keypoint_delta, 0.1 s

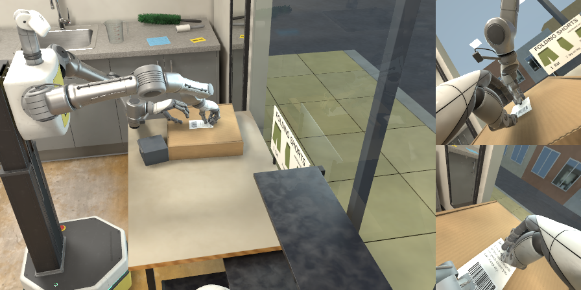R -52 1046 1725, -8 99 15, 88 -1 48, 5, tips 17 40 134, 24 61 136, 7 61 135, -12 62 131. L -168 1024 1711, 72 69 8, -69 72 -7, 30, tips 15 -28 134, 25 -73 135, 7 -74 135, -11 -74 131. Base. Camera 1139, 0 57 82, 100 0 0

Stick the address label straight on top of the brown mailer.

R500504500496499497504499501t500500500i501500500m500507503r500500500 L499500502503498499497505499t500500500i500500500m500501500r500500500 B500500500
